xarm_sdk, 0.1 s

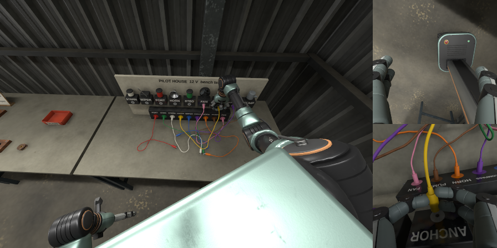R 552 -484 174, 8 -6 -100, 59 81 0, 8, tips 0 -16 129, 12 7 130, -12 12 130. L 232 247 132, 0 -1 -100, -9 -100 1, 126, tips 0 75 145, 12 -74 147, -12 -74 147. Base. Head -26 53. Camera 119 -33 798, 54 -26 -80, -44 -90 0
right.set_servo_cartesian([551.5, -483.8, 173.9, -179.9, 5.5, 143.7])
right.set_gripper_position(54)
right.move_thumb(0.0, -15.6, 128.5)
right.move_index(11.5, 7.4, 130.2)
right.move_middle(-11.5, 11.6, 130.0)
left.set_servo_cartesian([232.0, 246.8, 131.6, 179.2, 0.1, -5.0])
left.set_gripper_position(850)
left.move_thumb(0.0, 75.1, 145.4)
left.move_index(11.5, -74.1, 146.5)
left.move_middle(-11.5, -74.1, 146.5)
base.move(0.0, 0.0, 0.0)
head.move(-25.8, 53.4)

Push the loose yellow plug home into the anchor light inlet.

right.set_servo_cartesian([559.0, -487.6, 173.5, -179.9, 5.6, 143.7])
right.set_gripper_position(0)
right.move_thumb(0.0, -0.6, 120.5)
right.move_index(11.5, -12.6, 113.2)
right.move_middle(-11.5, 2.6, 125.6)
left.set_servo_cartesian([232.2, 246.7, 131.5, 179.3, 0.2, -5.0])
base.move(0.0, 0.1, 0.0)
